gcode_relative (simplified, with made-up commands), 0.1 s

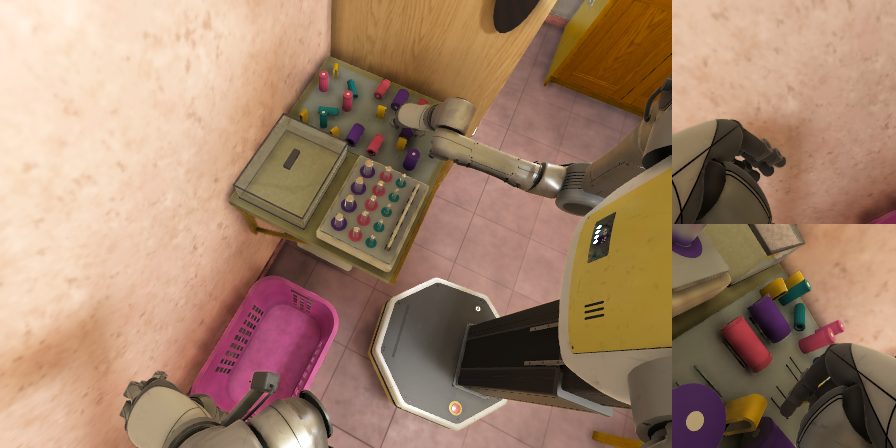R 436 -464 45, -4 -36 -93, 99 -11 0, 31, tips 13 18 134, 17 83 136, 6 47 80, -11 43 71. L 579 345 380, 0 0 -100, -100 0 0, 104, tips 9 10 133, 25 -112 135, 6 -113 135, -11 -113 131. Base. Camera 426 245 950, 10 -36 -93, -93 -35 3

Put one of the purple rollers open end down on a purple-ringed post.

T1 G91 G1 X-0.5 Y-0.2 Z-3.2 A0.0 B0.0 C0.0 S25.6
T1 M100 (thumb) -0.9 -12.5 2.0
T1 M100 (index) -0.7 13.8 2.0
T1 M100 (middle) 0.0 -1.0 2.0
T1 M100 (ring) 0.0 0.0 2.0
